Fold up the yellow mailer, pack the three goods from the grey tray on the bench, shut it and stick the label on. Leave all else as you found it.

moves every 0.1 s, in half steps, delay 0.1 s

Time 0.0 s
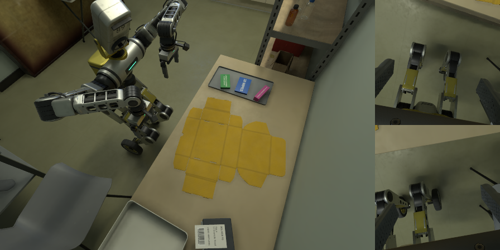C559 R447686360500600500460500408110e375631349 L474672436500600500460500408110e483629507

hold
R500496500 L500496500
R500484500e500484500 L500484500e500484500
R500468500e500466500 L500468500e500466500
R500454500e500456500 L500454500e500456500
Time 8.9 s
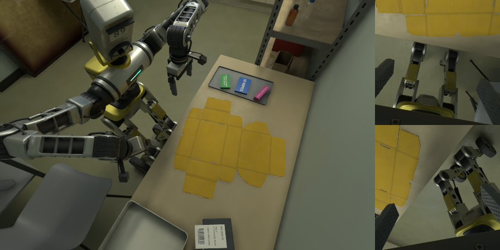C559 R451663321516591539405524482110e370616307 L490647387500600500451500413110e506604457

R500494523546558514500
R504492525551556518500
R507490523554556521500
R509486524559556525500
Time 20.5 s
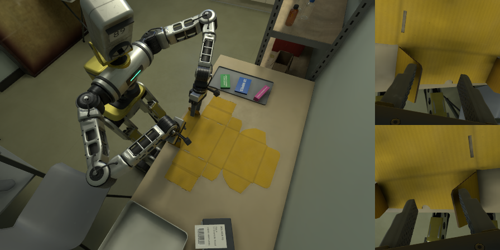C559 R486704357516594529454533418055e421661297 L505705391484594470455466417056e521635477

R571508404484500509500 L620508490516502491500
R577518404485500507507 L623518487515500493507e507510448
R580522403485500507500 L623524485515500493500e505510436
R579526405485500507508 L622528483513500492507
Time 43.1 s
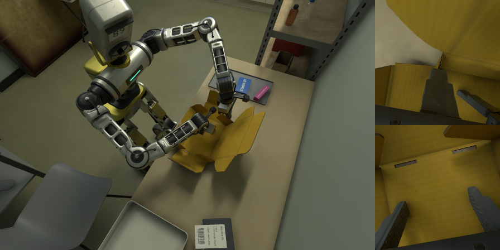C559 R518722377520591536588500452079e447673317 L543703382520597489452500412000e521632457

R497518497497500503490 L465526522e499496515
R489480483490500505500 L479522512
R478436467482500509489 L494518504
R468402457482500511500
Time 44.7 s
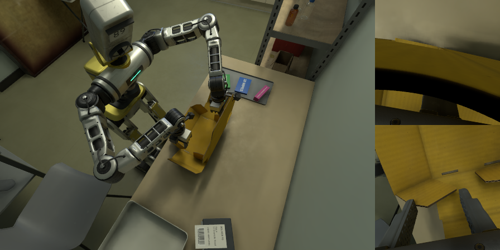C559 R485702345500600500588500452056e429656300 L537705385519598489452500412000e521631459

R541516478e518500510
R541520480e518502510
R539524484e518502510
R536526487e516506510
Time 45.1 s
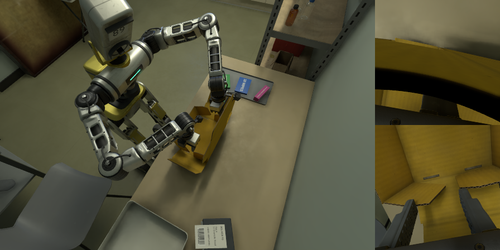C559 R494702341499600500588501452056e433655303 L537705385519598489453500412000e521630459

R529528491e512512508
R518530496
R508528503
R499526504
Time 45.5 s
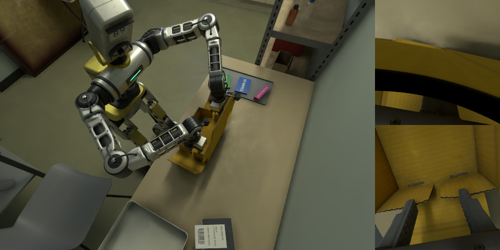C559 R500705339500600500588501452055e437656305 L537705385519598489452500412000e521630459

R497524503
hold
hold
L499470504503500510500
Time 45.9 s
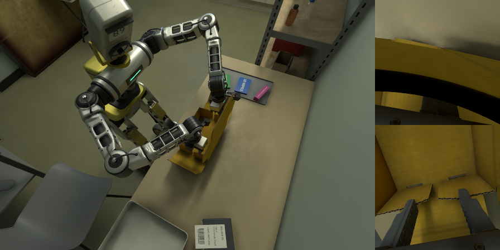C559 R500705339500600500588500452055e437656305 L537705385519598489452500412000e521630459

L500430513502502518531
L510420539500502519500
L513442572500500519540
L516464594502500520536e492500586
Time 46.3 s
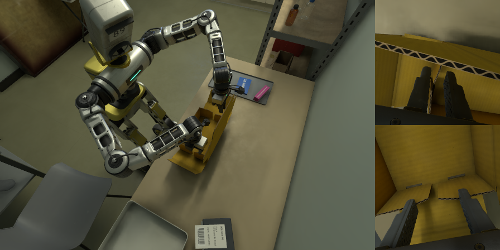C559 R501705339501600500588499452055e437656305 L537693391508599490452495412043e520628469

L518480601502502518538e487506587
L524496601499502515500e485516586
L529510599495500513500e484526583
L535526590492500512500e482532576
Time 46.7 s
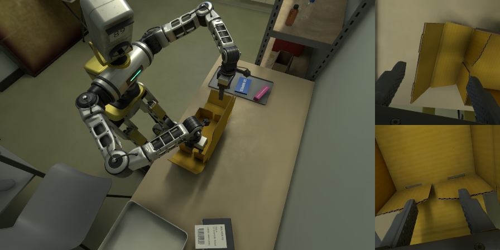C559 R501705339501600500588499452055e437656305 L541689410497599490452490413081e518630484

L532542574489500509500
L518558540482500511500
L504564506476500513500
L500542494484500509500
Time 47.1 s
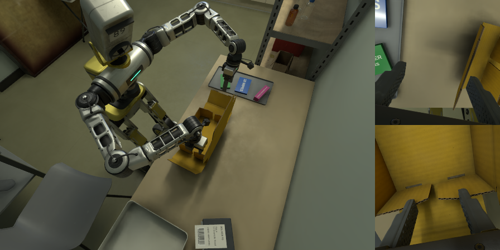C559 R501705339501600500588499452055e437656305 L547699426488597477454474415081e514640499

hold
hold
hold
hold
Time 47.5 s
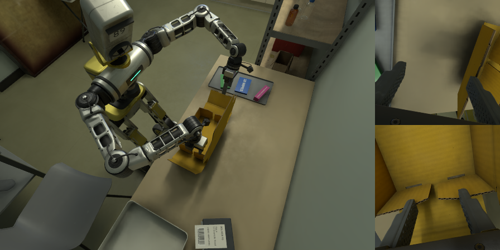C559 R501705339501600500588499452055e437656305 L546702425485595473454469417081e514641499

L501502498
L499500497
hold
L501502498
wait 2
L499520497
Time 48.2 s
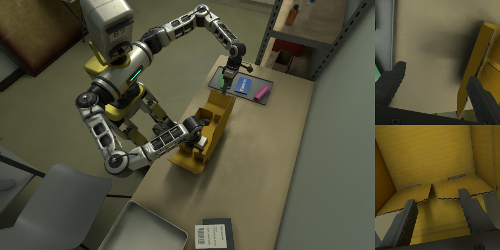C559 R501705339501600500588499452055e437656305 L546702425485595473454469417081e514641499

L494534492495498502500
L483528471474498514500
L470512447453500526500
L462512432442502533500e500542506
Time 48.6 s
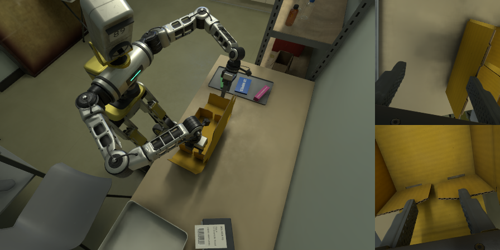C559 R501705339501600500588499452055e437656305 L544706421479589460458455421081e514644500

L460520425440502532500e505546498
L465532431454500524500
R493524502499500502500 L470536441471500516490
L476518452479500512500
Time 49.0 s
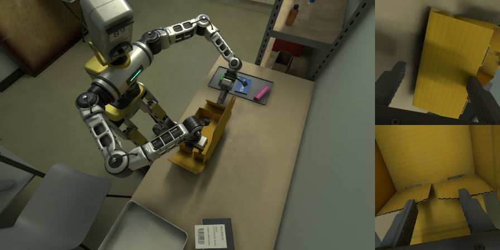C559 R501705339501600500588499452055e437656305 L536711406463563431470422445079e515654500

L481494464480500510481e499532496
L484478471490500505500
L486472474503500499500
L486470472518500489500
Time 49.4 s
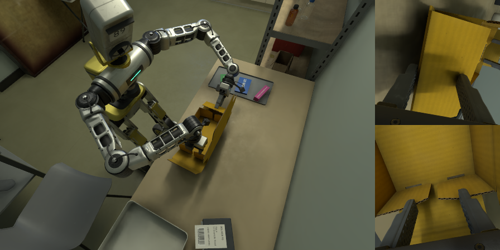C559 R501705339501600499588499452055e437656305 L532709399460554426475416453052e516660498

L483474469533502484500
L480478461541502480500
L479486457545500475500
L480498459547500474500
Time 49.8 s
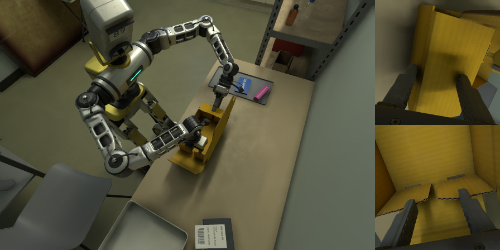C559 R501705339501600499588499452055e437656305 L528704392468575442464433434053e519651491

L483508464550498473500e514424399
L489522475551498473500
L496528488549500475500
L499522496531500483500
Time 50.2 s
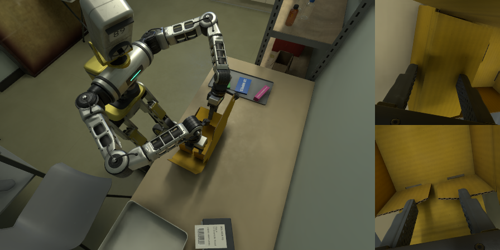C559 R501705339501600499588499452055e437656305 L524707385486595474455470416052e522635471

hold
hold
hold
L502522501510500495492
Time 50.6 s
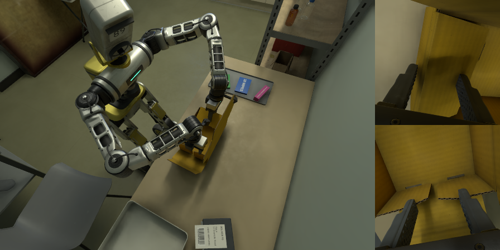C559 R501705339501600499588499452055e437656305 L524708385491598482453480414052e521632463

L505540504522500486480
L508540507517498474500
L511534506506498464490
L516528510495498460489e496488499
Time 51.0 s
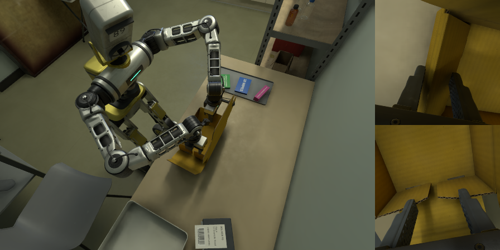C559 R501705339501600499588499452055e437656305 L526714387505600493453496412024e521631457

L519524507487500464490e502502513
L523524508484500467477e509522524
L522522503483500469500e510528520
L517520500488498479500
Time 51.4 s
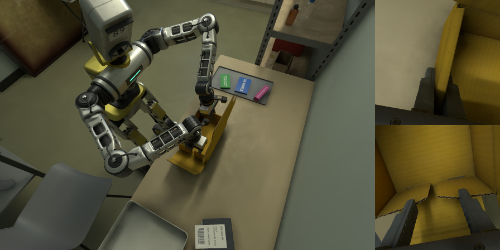C559 R501705339501600499588498452055e437656305 L528717388531594483452500412009e521630459

hold
L514518503499498497500
hold
hold
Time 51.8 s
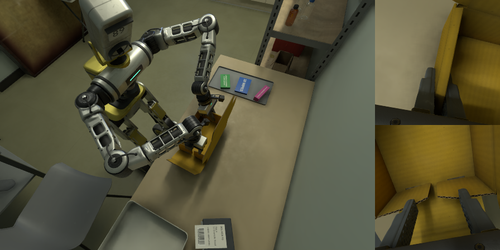C559 R501705339502600500588498452055e437656305 L529717388537591480452500412008e521632460

L511528498499498497507
L508538494
L508546494500498500507
L503542497
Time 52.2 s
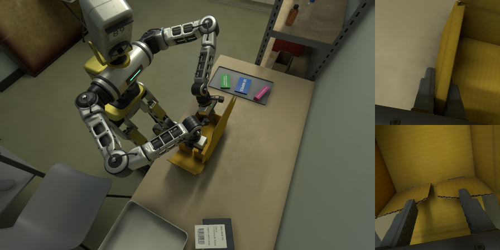C559 R501705339501600499588499452055e437656305 L529719387538590479452500412009e522633459

L503540499501498503507
L503544499e506532494
Le506530496
L503538497498500499507
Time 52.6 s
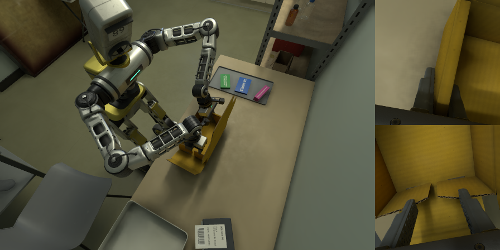C559 R501705339501600499588499452055e437656305 L529721387537591480452500412010e522636459

L503536497499500497500
hold
hold
R496518501501504503504 L503534497499500497490
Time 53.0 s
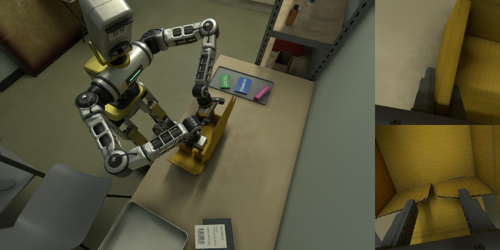C559 R501705339501600499588499452055e437656305 L529722387536591480452500412009e522636459

R496492501503530503500 L503518497
R496460501505558504507 L503504497
R498436495504572501500 L505500498
R494432487504574501505e489464494
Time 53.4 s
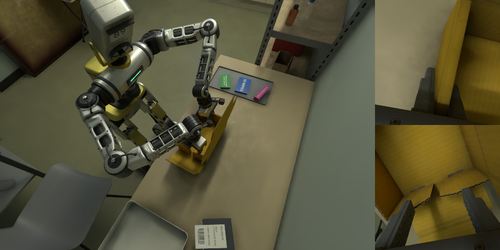C559 R500700339500600502570502429064e437655305 L529721387536591480452500412009e522636460

R486450472506574502500
R480468455506574502505
R471482442506572502500
R467488436504572501504
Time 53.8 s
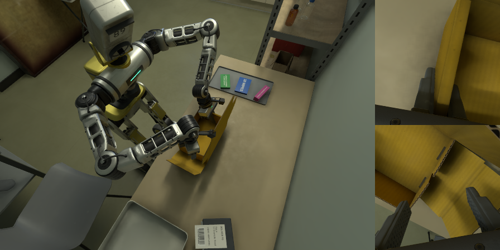C559 R496690332501600506522506403074e432650302 L529721387537591480452500412009e522636459

R466492433504572501500
R465494431506572502503
R461500428506564502500e439500479
R460508427506552500500e433502481
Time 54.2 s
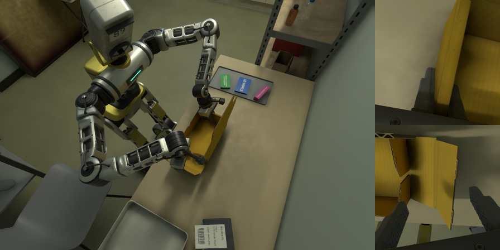C559 R487688315504600509464510407081e417650295 L529721387537591480452500412009e522636459

R455522423510530497500e426510483
R453540422513510494500
R468570451520500490500
R489588483526498486500
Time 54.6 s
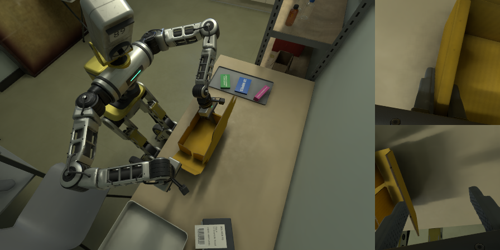C559 R479694301509598516452519414081e405652293 L529721387537591480452500412009e522636459

R498562499518500489500
R500522500
hold
hold
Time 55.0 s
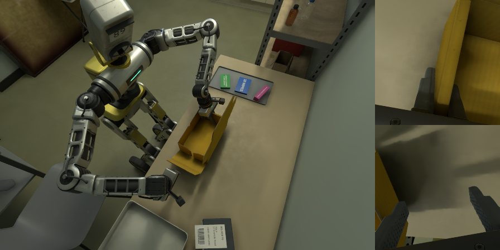C559 R478705300515595527454531417081e399658293 L530721387537591480452500412009e522636459

R507508511
R515514524505500498500
R526514543526500486500
R531508557549500475500
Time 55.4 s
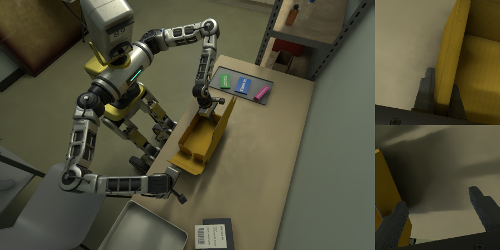C559 R481706304517594530455535418081e400659293 L530721387537591480452500412009e522636459

R536512567560500468500
R539522571560502468500e494540506
R537532564544502477500
R532534555527500484489
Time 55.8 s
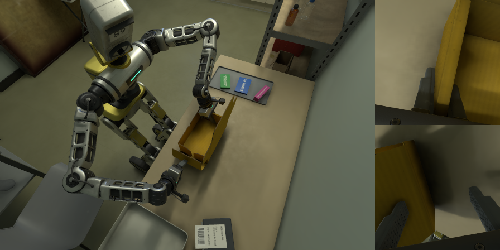C559 R488710318535568565467573441081e398666294 L530721387537591480452500412009e522636459

R524518546522500486500
R519498538520500490482
R513482530
R512476527495498502500
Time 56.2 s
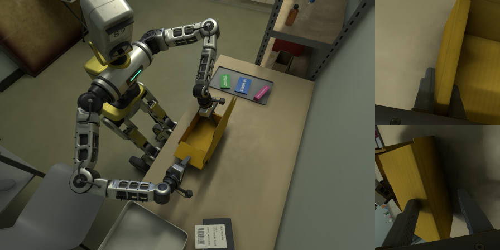C559 R494710327541553574474585454052e400673295 L530721387536591481453500412009e522636459

R514472528479498512500
R516472533468498519500
R520478539461500522500
R524486542455500525500
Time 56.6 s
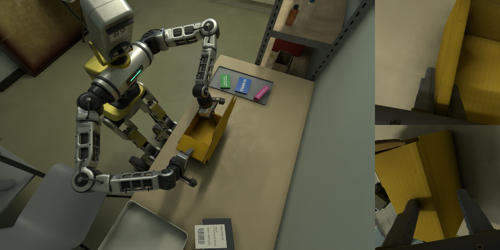C559 R497705333535568564467573441052e404668295 L530721387536591481453500412009e522636459

R522496539451500525500
R520508534449500527500e588450520
R514522522448500529500
R508528509453500526500
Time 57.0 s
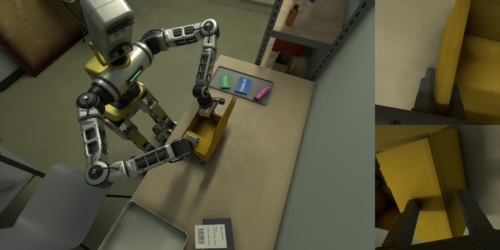C559 R501705341519592535456540419052e420659297 L530721387536591481453500412009e522636460

R503520503471500517500
R500508500489500507500
hold
R500502500
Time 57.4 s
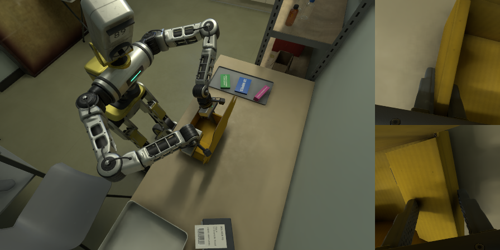C559 R502708342509598517453520414052e431655302 L530721387536591481452500412009e522636460

R502502501500500500492
R500516500492500504500
R499534497482500509490
R498542493472500503490
